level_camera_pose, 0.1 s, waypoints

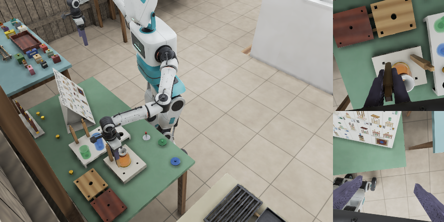R -609 967 1663, 0 100 0, -46 0 89, 128. L -308 1198 837, 0 100 0, -61 0 79, 17. Base. Camera 2112, -2 72 70, 100 3 0
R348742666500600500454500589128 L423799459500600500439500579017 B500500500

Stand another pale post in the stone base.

L428810457500600500432500573000
